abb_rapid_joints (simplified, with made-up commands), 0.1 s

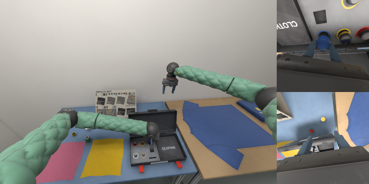R joints 84 41 -85 89 -95 90 -140, 881 -233 353, 0 0 -100, 12 -99 0, 69. L joints 66 23 -101 109 44 -77 80, 626 -86 75, 28 -6 -96, 26 97 1, 41. Torso joints 857. Base. Camera 157 -1 835, 83 2 -56, 2 -100 0
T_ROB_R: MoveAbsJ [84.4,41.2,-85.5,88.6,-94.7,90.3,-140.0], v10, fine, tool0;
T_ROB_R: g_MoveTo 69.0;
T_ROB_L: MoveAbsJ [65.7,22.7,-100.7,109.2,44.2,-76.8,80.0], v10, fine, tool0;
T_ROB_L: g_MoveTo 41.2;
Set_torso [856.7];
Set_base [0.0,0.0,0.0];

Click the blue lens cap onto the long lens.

T_ROB_R: MoveAbsJ [84.4,41.3,-85.5,88.7,-94.7,90.3,-139.9], v10, fine, tool0;
T_ROB_L: MoveAbsJ [65.8,22.8,-100.5,109.6,44.3,-77.1,80.1], v40, fine, tool0;
T_ROB_L: g_MoveTo 27.7;
